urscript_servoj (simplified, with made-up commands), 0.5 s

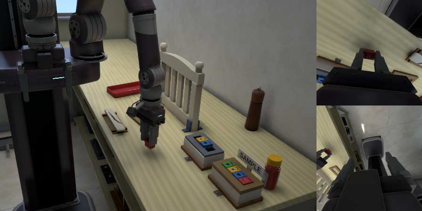R joints -36 20 3 114 0 43 36, 349 23 264, 0 0 -100, 0 -100 0, 94. L joints 26 16 61 90 1 13 80, 329 322 53, 0 -1 -100, -95 -30 1, 33. Torso joints 735. Base. Camera 1109 -11 568, -82 38 -42, 40 91 5
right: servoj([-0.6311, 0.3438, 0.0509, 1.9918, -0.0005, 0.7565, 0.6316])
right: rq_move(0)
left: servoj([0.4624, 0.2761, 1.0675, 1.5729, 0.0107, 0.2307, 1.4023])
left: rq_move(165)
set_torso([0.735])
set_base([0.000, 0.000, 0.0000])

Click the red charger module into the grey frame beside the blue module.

right: servoj([-0.6306, 0.3446, 0.0508, 1.9909, -0.0003, 0.7566, 0.6309])
left: servoj([0.5694, 0.3924, 0.8334, 1.3641, 0.0035, 0.5622, 1.9488])
left: rq_move(191)
set_base([0.000, 0.000, 0.0001])
